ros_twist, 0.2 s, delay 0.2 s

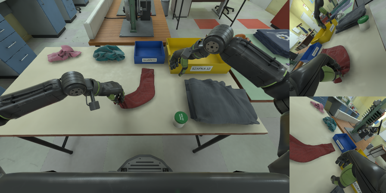R 524 -156 140, 0 1 -100, 86 50 1, 40, tips 15 19 124, 21 74 125, 4 74 125, -13 75 122, -28 77 109. L 403 128 50, 4 -6 -100, -58 81 -7, 0, tips 16 -42 126, 22 -57 126, 4 -53 126, -13 -47 121, -28 -49 109. Base. Head 0 54. Camera 95 0 515, 59 0 -81, 0 -100 0

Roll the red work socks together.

right_twist: {linear: {x: 0.003, y: -0.002, z: -0.002}, angular: {x: 0.00, y: 0.00, z: 0.00}}
right_gripper: {position: 0.040}
right_thumb: {thumb_x: 0.000, thumb_y: 0.000, thumb_z: 0.000}
right_index: {index_x: 0.000, index_y: 0.000, index_z: 0.000}
right_middle: {middle_x: 0.000, middle_y: 0.000, middle_z: 0.000}
right_ring: {ring_x: 0.000, ring_y: 0.000, ring_z: 0.000}
right_little: {little_x: 0.000, little_y: 0.000, little_z: 0.000}
left_twist: {linear: {x: 0.031, y: -0.042, z: 0.009}, angular: {x: 0.51, y: 0.33, z: -0.07}}
left_gripper: {position: 0.000}
left_thumb: {thumb_x: 0.000, thumb_y: 0.000, thumb_z: 0.000}
left_index: {index_x: 0.000, index_y: 0.000, index_z: 0.000}
left_middle: {middle_x: 0.000, middle_y: 0.000, middle_z: 0.000}
left_ring: {ring_x: 0.000, ring_y: 0.000, ring_z: 0.000}
left_little: {little_x: 0.000, little_y: 0.000, little_z: 0.000}
cmd_vel: {linear: {x: 0.000, y: 0.000}, angular: {z: 0.00}}
head: {pan: 0.00, tilt: 0.00}
